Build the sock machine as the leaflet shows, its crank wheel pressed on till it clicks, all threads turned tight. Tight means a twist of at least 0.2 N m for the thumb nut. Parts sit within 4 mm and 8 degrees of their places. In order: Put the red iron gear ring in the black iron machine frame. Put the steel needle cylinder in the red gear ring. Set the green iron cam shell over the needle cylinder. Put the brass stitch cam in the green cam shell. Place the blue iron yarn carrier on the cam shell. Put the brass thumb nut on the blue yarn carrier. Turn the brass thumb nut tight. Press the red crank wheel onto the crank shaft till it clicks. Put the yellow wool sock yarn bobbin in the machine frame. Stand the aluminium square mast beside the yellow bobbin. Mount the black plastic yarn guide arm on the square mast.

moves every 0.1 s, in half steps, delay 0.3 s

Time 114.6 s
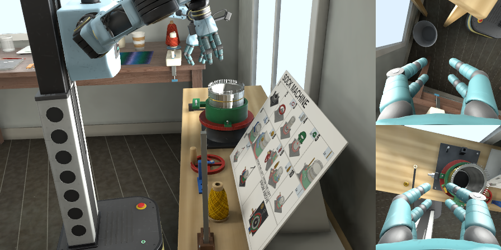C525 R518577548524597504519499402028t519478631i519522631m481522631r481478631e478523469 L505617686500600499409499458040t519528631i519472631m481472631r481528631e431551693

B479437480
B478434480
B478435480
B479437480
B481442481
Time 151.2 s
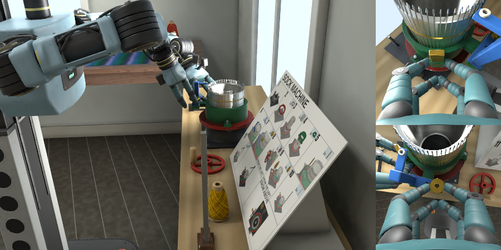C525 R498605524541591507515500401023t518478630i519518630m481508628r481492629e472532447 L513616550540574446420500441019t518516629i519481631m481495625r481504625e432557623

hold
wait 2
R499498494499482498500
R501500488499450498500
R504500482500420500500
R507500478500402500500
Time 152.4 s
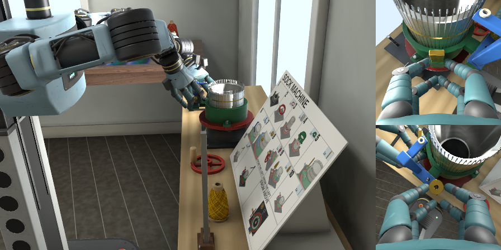C525 R499605521529591531572500431026t518476630i519519629m481511628r481489628e472536431 L513616550540574446419500441019t518516629i519481631m481495625r481504625e432557623

Li499554445
hold
Ri500501501m500507501r500493501
R498500496500496500500t500502501i500502501m500509502r500491502
R500500496500476500500t501501501i500503501m500509502r500491502
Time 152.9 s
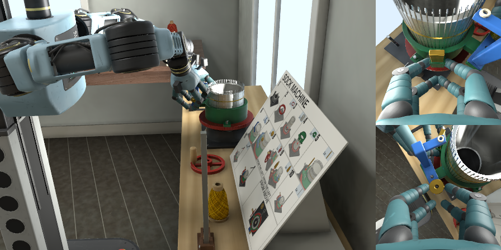C525 R500605520521590537587500450027t518476630i519519629m481512628r481488628e472538427 L513616550540574446419500441019t518516629i519481631m481495625r481504625e432557623

R504498495498454501500i500502501
R509498495498436501500i500502501
R508498498500432500500t500504501i500497501m500498501r500502501
R505498497500450500500t500504499i500493499m500493499r500507499
R499500498501482497500t500519493i500472488m500472488r500528488
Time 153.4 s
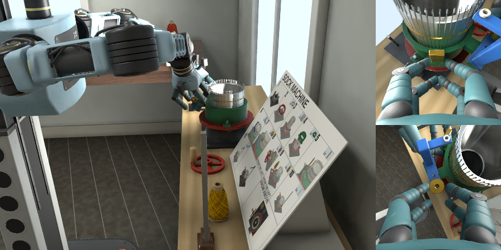C525 R501605520513591540595500469029t519477631i519522630m481522630r481478630e472541426 L513616550540574446419500441019t518516629i519481631m481495625r481504625e432557623

R489498501499542498500t500507498i500490497m500490497r500510497 Lt501464477i499554445
R478498505499596498500t500513496i500483493m500487495r500513495e496442522 Li499554445
R471498510500634500500i500483493 Li499554445
R472498516502650499500t500510497i500486495m500497499r500503499 Lt500464477i499553445r500463463
R478498523502654499500t500506498i500490497m500502501r500498501 Li499553445
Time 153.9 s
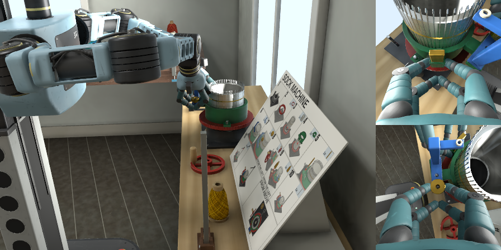C525 R501605520513591539595500468020t519481630i519517630m481507626r481493627e472541426 L513616550540574446419500441019t519516629i519481631m481495625r481504625e432557623

R485498523501648497500t500504499i500494498m500503501r500497501 Li499553445
R491498518501604497500t500501500i500498499m500501500r500499500 Li499553446m500537464
R495498507501548497500t500499500i500501500
R500498491502470499500t500497500i500502500m500501500r500499500
R505498479500408500500t500496500i500503500m500503500r500497500
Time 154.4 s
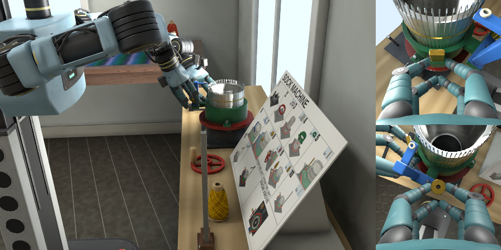C525 R497605524541591509523500403021t519481630i519519630m481508627r481492627e472532446 L513616550540574446419500441019t519516629i519481631m481495625r481504625e432557623

R510500472500366500500
R516498474500350500500t500499500i500501500m500507501r500493501
R521498480502346499500i500501500m500509502r500490502
R524498485503354501500t500504501i500497501m500507504r500493504
R518498491503396501500
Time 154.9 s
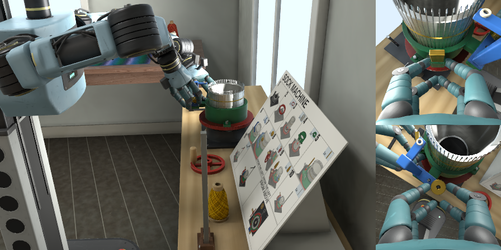C525 R499605521529591529571499430028t519477630i519522631m481511627r481489627e472535432 L513616550540574446419500441019t519516629i519481631m481495625r481504625e432557623

R509498495503452501500t500503499i500494498m500497500r500503500
R491498500502530499500t500511495i500481492m500482493r500518493
R479498504499592498500t500513494i500478491m500480491r500520491
R471498510499634498500t500512496i500482493m500486494r500514494e495426547
R472498516501650497500m500494498r500506498
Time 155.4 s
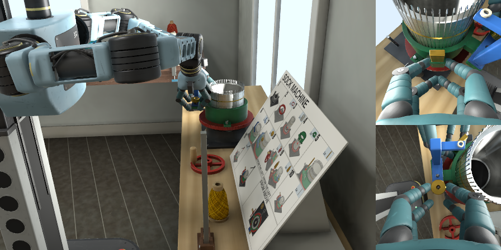C525 R501605520507591541599501483022t519480630i519519630m481513629r481486629e473543426 L513616550540574446419500441019t519516629i519481631m481495625r481504625e432557623

R477498521501654497500t500510498i500484495m500495499r500505499
R483496524501646497500t500507498i500488496m500497499r500503499
R490496516501604497500t500502499i500496499m500499499r500501499
R495498507501548497500t500499499i500501499m500501499r500499499
R500498491502470499500t500497500i500503500m500503500r500497500
